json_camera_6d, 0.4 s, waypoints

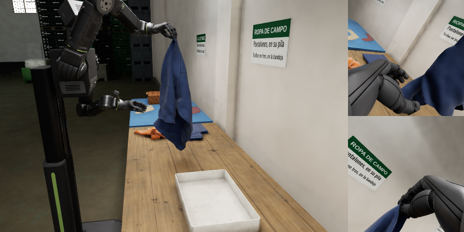R 3 -404 1255, 74 67 5, 65 -68 -34, 0, tips 10 33 105, 19 41 105, 4 44 106, -11 38 103, -23 40 92. L -179 -45 1393, 89 36 -26, -37 26 -89, 49, tips 13 -9 104, 18 -71 105, 4 -70 105, -10 -71 102, -23 -73 92. Base. Camera 1470, -1 -96 -28
{"right": {"position": [0.003, -0.404, 1.255], "rotation": [0.196, -0.278, 0.940, 0.647, -0.684, -0.337], "gripper": 0.000, "thumb": [0.010, 0.033, 0.105], "index": [0.019, 0.041, 0.105], "middle": [0.004, 0.044, 0.106], "ring": [-0.011, 0.038, 0.103], "little": [-0.023, 0.040, 0.092]}, "left": {"position": [-0.179, -0.045, 1.393], "rotation": [0.256, -0.896, -0.364, -0.367, 0.258, -0.894], "gripper": 0.049, "thumb": [0.013, -0.009, 0.104], "index": [0.018, -0.071, 0.105], "middle": [0.004, -0.070, 0.105], "ring": [-0.010, -0.071, 0.102], "little": [-0.023, -0.073, 0.092]}, "base": [0.000, 0.000, 0.000]}

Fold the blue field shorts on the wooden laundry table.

{"right": {"position": [0.002, -0.405, 1.256], "rotation": [0.197, -0.281, 0.939, 0.644, -0.685, -0.340], "gripper": 0.000, "thumb": [0.017, 0.067, 0.086], "index": [0.015, 0.022, 0.095], "middle": [0.004, 0.032, 0.100], "ring": [-0.011, 0.038, 0.102], "little": [-0.023, 0.040, 0.092]}, "left": {"position": [-0.178, -0.045, 1.393], "rotation": [0.256, -0.896, -0.363, -0.362, 0.259, -0.895], "gripper": 0.050, "thumb": [0.013, -0.008, 0.104], "index": [0.018, -0.070, 0.106], "middle": [0.004, -0.070, 0.105], "ring": [-0.010, -0.071, 0.102], "little": [-0.023, -0.073, 0.092]}, "base": [0.000, 0.000, 0.000]}
